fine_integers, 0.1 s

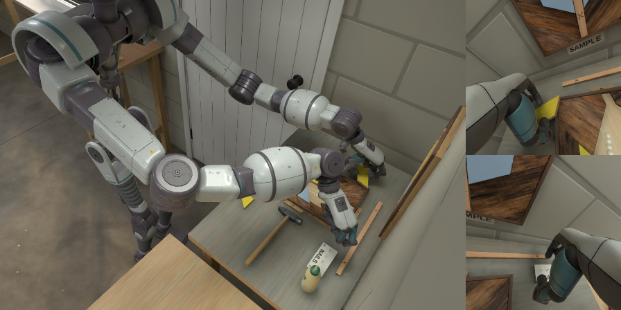R 853 -52 944, 1 0 -100, 75 -66 0, 28, tips 25 25 134, 25 92 135, 9 55 93. L 879 276 902, 3 0 -100, -98 -20 -3, 19, tips 24 -30 134, 26 -84 135, 9 -55 79. Base. Camera 805 -719 1897, -30 62 -73, 89 46 3
85283,-5156,94437,28639,12883,100,2758,2453,2521,13386,2465,9169,13537,869,5470,9270,87935,27611,90167,-24267,19723,-353,1864,2430,-3047,13401,2604,-8394,13537,853,-5509,7917,0,0,0

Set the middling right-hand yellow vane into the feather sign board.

85291,-5166,94387,28639,12885,96,2751,2459,2528,13382,2468,9175,13534,870,5471,9281,84350,23600,90367,-24869,19151,-367,355,2486,-4133,13020,2757,-7324,13122,853,-5511,7907,-1,9,-3
